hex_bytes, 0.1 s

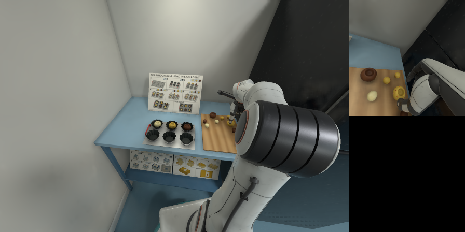R 398 505 600, 0 100 -1, 68 1 73, 40, tips 22 24 176, 21 109 178, 9 62 105, -14 57 94, -30 55 84. Base. Head -10 39. Camera 1441, 0 63 78, 100 0 0

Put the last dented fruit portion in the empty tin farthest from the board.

7FB804875800800800B52800800800800800800800800800800800800800800800800800800800800
